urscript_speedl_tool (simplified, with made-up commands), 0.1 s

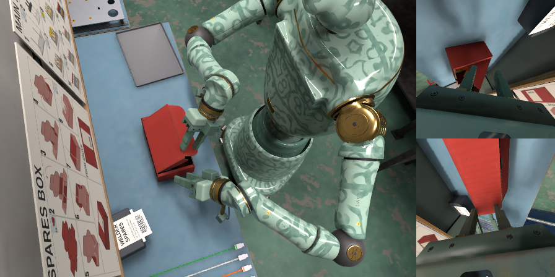R 42 848 333, -35 80 -49, 80 52 28, 37. L 28 877 241, -71 59 39, -71 -60 -37, 40. Base. Camera 993, 10 92 39, 99 -11 0

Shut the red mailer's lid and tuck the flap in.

right: speedl(in_tool([0.000, 0.000, 0.000, 0.00, 0.00, 0.00]), a=5)
right: rq_move(168)
left: speedl(in_tool([0.022, 0.004, -0.009, 0.04, 0.36, -0.60]), a=5)
left: rq_move(161)
set_base([0.000, 0.000, 0.00])
